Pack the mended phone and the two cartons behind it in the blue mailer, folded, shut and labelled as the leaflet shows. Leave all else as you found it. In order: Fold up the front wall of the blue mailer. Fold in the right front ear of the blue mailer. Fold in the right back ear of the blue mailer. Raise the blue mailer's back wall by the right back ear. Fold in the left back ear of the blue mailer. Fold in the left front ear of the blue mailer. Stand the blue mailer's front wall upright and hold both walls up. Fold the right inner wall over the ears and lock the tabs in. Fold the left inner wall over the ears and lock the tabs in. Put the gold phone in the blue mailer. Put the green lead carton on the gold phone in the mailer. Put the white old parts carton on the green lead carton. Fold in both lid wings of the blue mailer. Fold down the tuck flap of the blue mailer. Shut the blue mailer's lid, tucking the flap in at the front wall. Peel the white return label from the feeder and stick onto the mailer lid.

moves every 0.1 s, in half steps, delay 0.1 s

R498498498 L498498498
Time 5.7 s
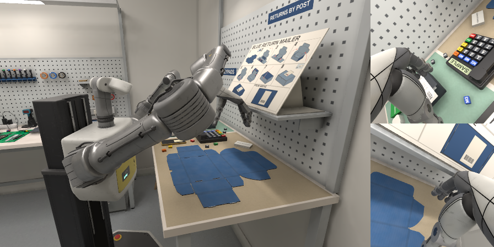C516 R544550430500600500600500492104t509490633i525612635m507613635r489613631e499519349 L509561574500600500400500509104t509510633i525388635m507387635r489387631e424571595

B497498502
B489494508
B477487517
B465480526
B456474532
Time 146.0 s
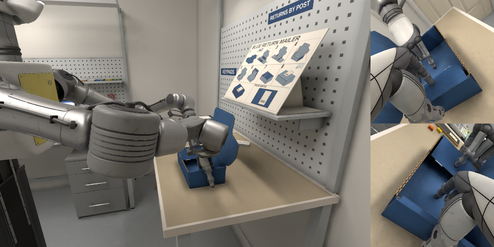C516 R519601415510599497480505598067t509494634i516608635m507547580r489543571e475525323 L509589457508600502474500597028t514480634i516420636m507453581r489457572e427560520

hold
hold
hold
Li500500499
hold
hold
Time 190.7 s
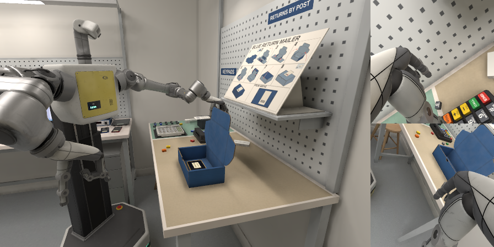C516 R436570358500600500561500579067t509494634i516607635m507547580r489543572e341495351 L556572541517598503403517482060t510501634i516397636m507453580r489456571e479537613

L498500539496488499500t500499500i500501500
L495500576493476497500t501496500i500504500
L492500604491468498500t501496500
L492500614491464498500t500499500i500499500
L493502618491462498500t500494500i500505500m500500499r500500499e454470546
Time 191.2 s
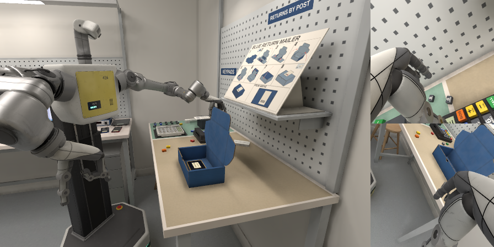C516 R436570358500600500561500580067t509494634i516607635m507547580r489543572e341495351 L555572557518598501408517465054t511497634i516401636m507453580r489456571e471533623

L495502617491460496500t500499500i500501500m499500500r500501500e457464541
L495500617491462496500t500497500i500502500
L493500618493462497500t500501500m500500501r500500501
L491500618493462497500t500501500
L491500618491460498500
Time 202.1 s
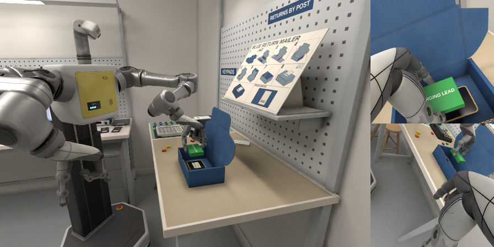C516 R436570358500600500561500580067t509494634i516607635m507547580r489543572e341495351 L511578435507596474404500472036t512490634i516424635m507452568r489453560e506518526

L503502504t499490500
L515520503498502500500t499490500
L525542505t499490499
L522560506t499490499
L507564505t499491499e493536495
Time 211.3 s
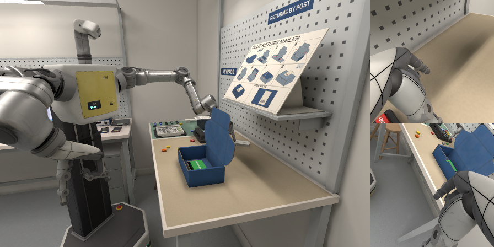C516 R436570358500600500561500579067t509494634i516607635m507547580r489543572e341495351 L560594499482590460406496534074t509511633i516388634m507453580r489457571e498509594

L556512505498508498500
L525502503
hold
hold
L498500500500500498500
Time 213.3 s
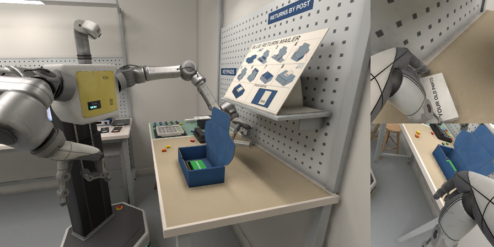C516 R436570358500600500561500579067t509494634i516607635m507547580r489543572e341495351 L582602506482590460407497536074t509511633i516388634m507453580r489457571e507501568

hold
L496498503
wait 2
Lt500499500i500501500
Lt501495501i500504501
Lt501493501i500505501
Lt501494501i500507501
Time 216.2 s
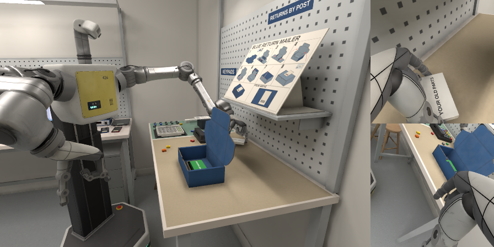C516 R436570358500600500561500579067t509494634i516607635m507547580r489543572e341495351 L570596502482590460407498536059t510500634i516400635m507451568r489453560e500507588

L403472483498494500500t499490500
L393466484498492500500t499490500
L388462490498490500500t499490501i501510501
L387462486498490502500t499490501
L388466479498488502500t499490501
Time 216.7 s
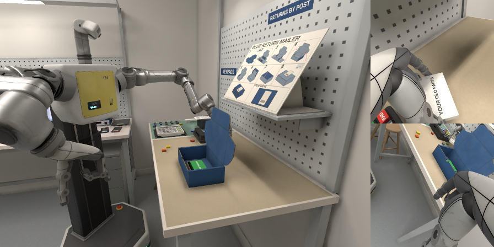C516 R436570358500600500561500579067t509494634i516607635m507547580r489543572e341495351 L544588498487590459404499528059t510500634i517400635m507451568r489453560e492510603

L388470471498486502500t499489501e499502506
L391474463500486502500t499489501
L395476454500484502500t499490501
L397480445500482502500t499490501
L400482436500482502500t499490501e544542422
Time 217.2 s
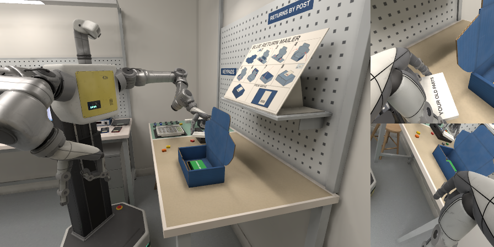C516 R436570358500600500561500579067t509494634i516607635m507547580r489543572e341495351 L517580489493590457401499514059t510500634i517400635m507451568r489453560e494515600

L404484429500482502500t499490501e551542396
L420488416500482502500t499490501e552546373
L442490401500484502500t499490501e549540354
L470494392502488502500t499490500e538530352
L496498387502492502500t499490500e526516364
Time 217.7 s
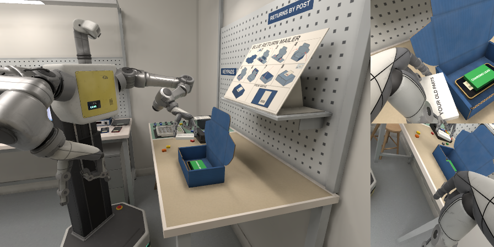C516 R436570358500600500561500580067t509494634i516607635m507547580r489543572e341495351 L498577468499589455400498498059t510500634i517400635m507451568r489453560e506525569

L514500387t499490501e515506381
L523498391500498500500t499490501e508502395
L525498401500496500500t499490501e502504406
L522498416t499490501e496504419
L514500446t499490501e496502450
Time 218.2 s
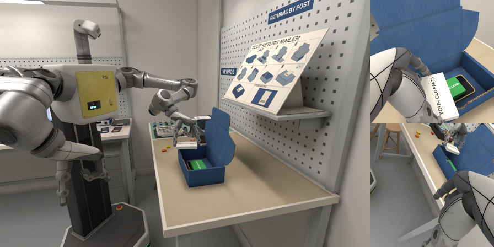C516 R436570358500600500561500579067t509494634i516607635m507547580r489543572e341495351 L503577440500590457400497493059t510500634i517400635m507451568r489453560e507527542

L506498480498500498500t499490501
Lt499490501
L499498506t499490501
Lt499490500
Lt499490500
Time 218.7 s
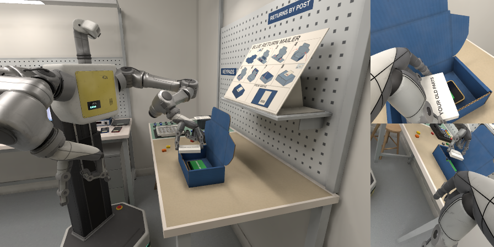C516 R436570358500600500561500579067t509494634i516607635m507547580r489543572e341495351 L504577435501590456400498493059t510500634i517400635m507451568r489453560e507527539

Lt499490501
L500498502t499490501
Lt499489501
L501498504t499490501
Lt499490501
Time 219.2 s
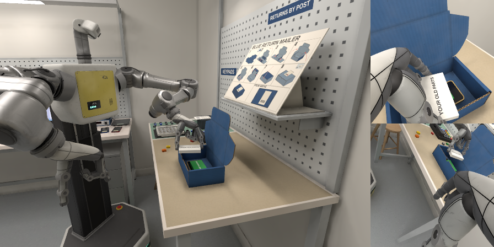C516 R436570358500600500561500579067t509494634i516607635m507547580r489543572e341495351 L505577435501590456400498493059t510500634i517400635m507451568r489453560e507527539

Lt499490501
Lt499490501 B500499501
Lt499490501 B500494505
Lt499490500 B500486512
Lt499490500 B500477521
Lt499490501 B501469528
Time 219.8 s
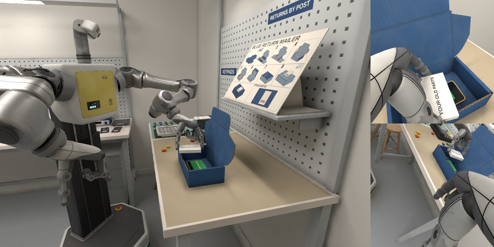C516 R438570357500600500559500581067t509494634i516607635m507547580r489543572e344495346 L505577436502590456400498491059t510500634i517400635m507451568r489453560e503527539

Lt499490501 B501461534
Lt499489501 B502454541
Lt499490501 B502448547
Lt499490501 B503443552
Lt499490501 B503439555
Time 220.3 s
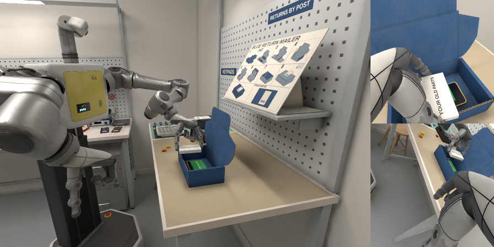C516 R449570347500600500547500588067t509494634i516607635m507547580r489543572e359495322 L504577435508590457403498477059t510500634i517400636m507451568r489453560e487527538

Lt499490501 B503435558
Lt499490501 B503433560
Lt499490500 B504432561
Lt499490500 B504432561
Lt499490501 B504433560
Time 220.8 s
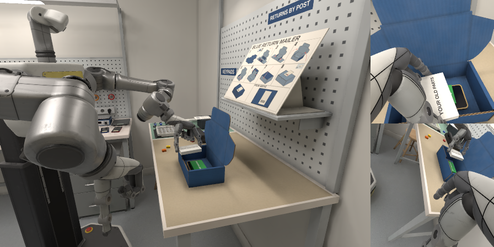C516 R468570337500600500527500596067t509494634i516607635m507547580r489543572e386495293 L504577434517590459410498457059t510500634i517400635m507451568r489453560e465527531

Lt499490501 B503435558
Lt499489501 B503438555
Lt499490501 B502443552
Lt499490501 B502448547
Lt499490501 B502454541
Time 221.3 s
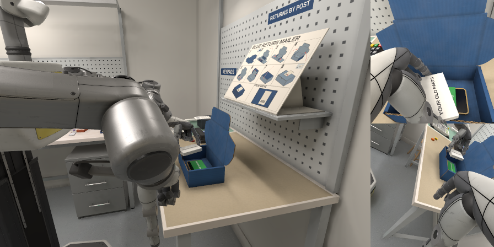C516 R488570331500600500507500600067t509494634i516607635m507547580r489543572e416495272 L504577433525590464420498440059t510500634i517400636m507451568r489453560e447527521

Lt499490501 B502461535
Lt499490501 B501469528
Lt499490500 B500477521
Lt499490500 B500486513
Lt499490501
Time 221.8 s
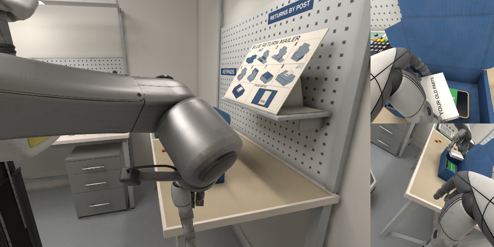C516 R500570329500600500497500600067t509494634i516607635m507547580r489543572e431495264 L504577433529590467427498432059t510500634i517400635m507451568r489453560e439527515

Lt499490501
Lt499489501
Lt499490501
Lt499490501
Lt499490501
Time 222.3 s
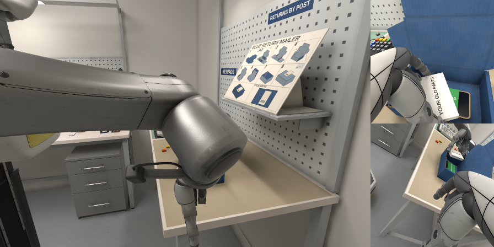C516 R500570330500600500496500600067t509494634i516607635m507547580r489543572e431495264 L504577433529590467427498431059t510500634i517400636m507451568r489453560e439527515

Lt499490501
Lt499490501
Lt499490500
Lt499490500
Lt499490501
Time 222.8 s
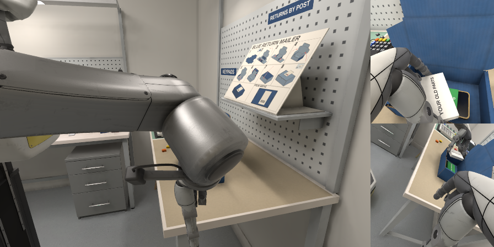C516 R500570330500600500496500600067t509494634i516607635m507547580r489543572e431495264 L504577433529590467427498431059t510500634i517400636m507451568r489453560e439527515

L511504504500494500500t499490501
L536514509500482500500t499489501
L553530512500476500500t499490501
L553544512500476500500t499490501e519524460
L536552509500482500500t499490501
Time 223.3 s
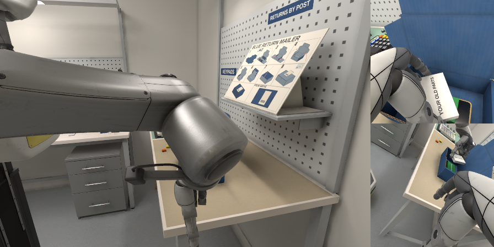C516 R500570329500600500496500600067t509494634i516607635m507547580r489543572e431495264 L513583435532590471438497422059t510500634i517400636m507451568r489453560e442530509

L518552507t499490501
L503548504t499490501
L498536502t499490500
L498520500t499490500
L498508502t499490501
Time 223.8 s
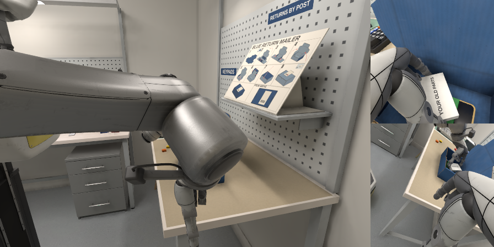C516 R500570330500600500496500600067t509494634i516607635m507547580r489543572e431495264 L516594435534590472441497420059t510500634i517400636m507451568r489453560e442537506

Lt499490501
Lt499489501
Lt499489501
Lt499490501
Lt499490501
Lt499490501
Lt499490501
Lt499490501
Lt499490500
Lt499489500
Rt501502500i500498500 Lt499492501i500508501
Rt501506500i500494500 Lt500497500i500503500
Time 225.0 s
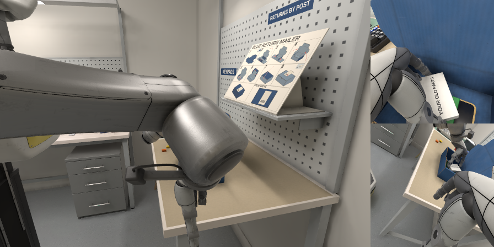C516 R500570329500600500496500600067t509494634i516607635m507547580r489543572e431495264 L516594436534590472441497420059t510500634i517400636m507451568r489453560e442537506

Rt502508500i500492500 Lt500501500i500499500
Rt502509500i500491500
Rt502510500i500490500 Lt500501500
Rt502510500i500490500 Li500499500
Rt502511500i500490500 Lt499503500i500497500
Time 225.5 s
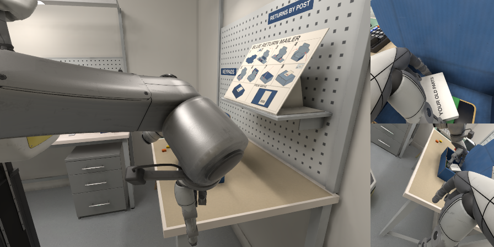C516 R500570329500600500496500600046t512508634i517593636m507547580r489543572e431495264 L516594436534590472441498420062t510503633i517398635m507451568r489453560e442537506

Rt502511500i500490500 Lt499505500i500493500m500501504r500501503
Rt500503500i500496500 Lm500501506r500503506
Rt501514499i501486498m500500497r500500498 Lm500500506r500503507
Rt500498500i500498500m500501500r499500500 Lt500499500i499500500m500500507r500502506
Rt500499500i499500500m500500501r500500501 Lt500499500m500500506r500500504
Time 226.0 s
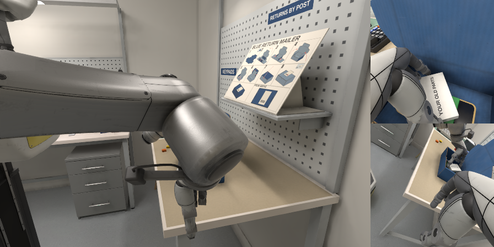C516 R500570329500600500496500600022t514523634i517577635m507547579r489543571e431495264 L516594436534590472441498420070t509508633i517391635m507452574r489456567e442537506

R496496503500502500500t500498501r500500501 L496494503r500500503
R489494514505512505500 L493472505m500500502e503482505
R483490526512524510500 L489444508e504466511
R480486533515532513500 L486420511e505452515
R482486534515532513500 L480408514500500498500e499450525
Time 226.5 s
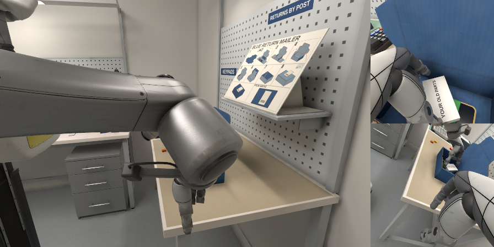C516 R498569333495600505508495600026t514521634i516580635m507547580r489543572e429494263 L515587437534590472441498420069t509507633i516391635m507453580r489457571e442531509

R491486534515532513500 L465416529495506495500e479460549
R501488536517532515500 L450430547490512490500e452472579
R512486540517532513500 L444448568485518487500e423484603
R519486545515532513500 L451458583482524483500e398486614
R523488544515532513500 L474466593480526482500e385486610
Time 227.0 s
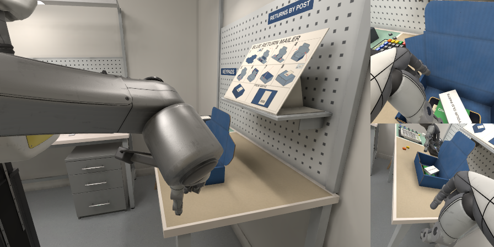C516 R498566343487597522537485592026t514521634i516580635m507547580r489543572e429493263 L505568447538584462433497426069t509507633i516391635m507453580r489457571e427524530

R525490542515532513500 L497470598480526482500e384486594
R526488540515532513500 L520472600480524482500e391486577
R526488540517532513500 L534470599480522482500e407484557
R524490540514532511500 L549470594482520483500e434484538
R524490540514532511500 L559470584485518485500e465486519
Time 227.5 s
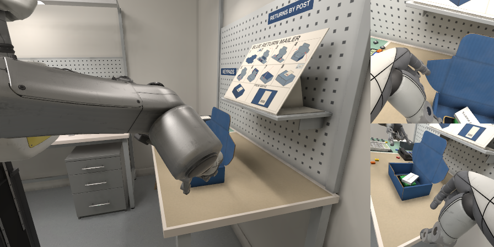C516 R505563354483590539564480575026t514521634i516580635m507547580r489543572e433495265 L508560470540570441418497442069t509507633i516391635m507453580r489457571e402519548

R525490542515532513500 L561470572487514486500
R524490540515532513500 L552474559490512490500
R521488535514530509500 L532484537495506493500
R520490529512528508500
R516490529510524508500
